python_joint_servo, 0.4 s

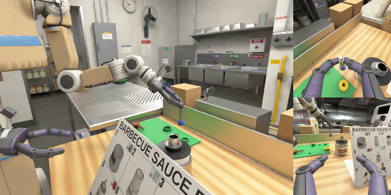R joints 1 -5 -39 77 -21 -4 83, 337 152 203, 47 86 -20, 88 -48 0, 75, tips 0 -46 146, 0 45 146. L joints 7 -3 44 106 -8 -61 85, 420 559 224, 64 40 -66, 53 -85 0, 6, tips 0 10 145, 0 -13 146. Torso joints 745. Camera 806 59 436, -73 63 -28, 66 75 -5
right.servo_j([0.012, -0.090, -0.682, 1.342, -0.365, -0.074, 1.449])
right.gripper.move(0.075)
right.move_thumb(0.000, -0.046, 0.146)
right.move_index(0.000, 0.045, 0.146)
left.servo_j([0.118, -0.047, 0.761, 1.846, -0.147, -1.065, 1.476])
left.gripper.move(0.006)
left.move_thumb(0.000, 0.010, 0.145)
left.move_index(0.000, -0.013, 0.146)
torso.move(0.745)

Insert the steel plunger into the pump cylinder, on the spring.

right.servo_j([0.011, -0.091, -0.683, 1.343, -0.364, -0.076, 1.448])
left.servo_j([0.147, -0.080, 0.580, 1.956, -0.146, -1.210, 1.465])
left.gripper.move(0.000)
left.move_thumb(0.000, -0.021, 0.123)
left.move_index(0.000, 0.036, 0.107)
